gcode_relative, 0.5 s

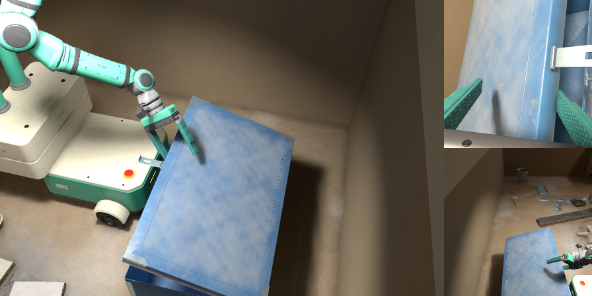R 291 -123 419, 56 -35 -75, -81 -2 -59, 113. Camera 665 -987 1503, -17 64 -75, 97 26 0

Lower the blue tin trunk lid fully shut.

G91 G1 X-22.0 Y1.0 Z-75.3 A1.5 B0.0 C1.1 S115.6
